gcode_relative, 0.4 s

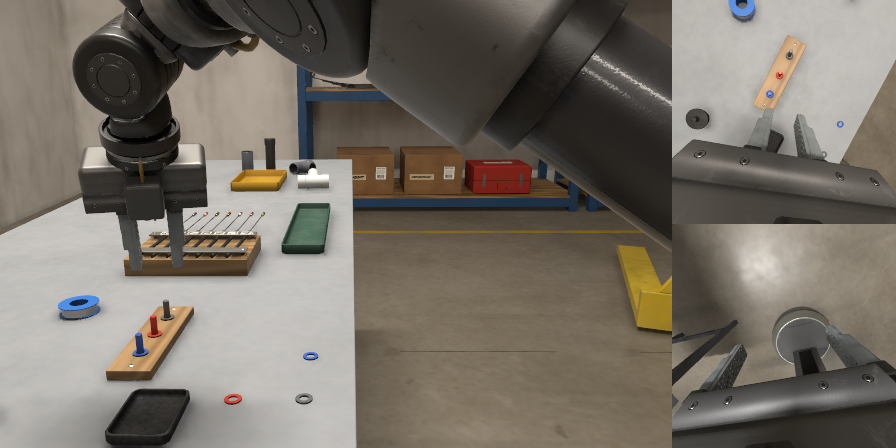R 452 68 984, 0 0 -100, 0 -100 0, 110. L 447 760 991, 36 10 -93, 26 -97 0, 30. Camera -122 555 1175, 97 3 -26, 3 -100 -1

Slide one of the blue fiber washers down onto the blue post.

M2
